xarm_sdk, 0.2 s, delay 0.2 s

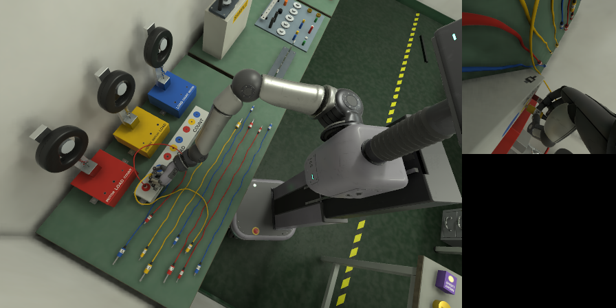R 637 -8 71, 91 -14 -40, 15 99 -1, 0, tips 14 30 89, 15 48 91, 6 38 53, -8 36 48. Base. Camera 474 205 891, -15 -36 -92, -99 -2 17
arm.set_servo_cartesian([637.2, -8.5, 70.9, -178.3, 66.6, 173.0])
arm.set_gripper_position(5)
arm.move_thumb(14.2, 29.6, 89.1)
arm.move_index(15.5, 47.5, 91.0)
arm.move_middle(5.6, 37.9, 53.4)
arm.move_ring(-8.3, 36.0, 47.6)
base.move(0.0, 0.0, 0.0)

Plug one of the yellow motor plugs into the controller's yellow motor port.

arm.set_servo_cartesian([636.1, -14.6, 52.3, -177.9, 66.3, 173.4])
arm.set_gripper_position(0)
arm.move_thumb(18.2, 51.6, 75.1)
arm.move_index(20.5, 25.5, 74.0)
arm.move_middle(5.6, 37.9, 52.4)
arm.move_ring(-8.3, 36.0, 46.6)
